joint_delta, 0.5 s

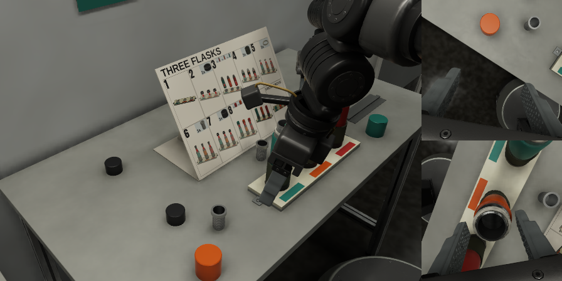R joints 105 10 -103 125 -62 3 -70, 378 -20 195, -2 20 -98, 100 9 0, 56. L joints 132 62 -121 132 -73 5 -35, 442 376 272, 26 -6 -96, -21 -98 0, 74. Torso joints 759. Base. Camera 434 860 687, 19 -79 -58, -97 -23 0

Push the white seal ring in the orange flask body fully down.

R500500500500500500500497 B500500500
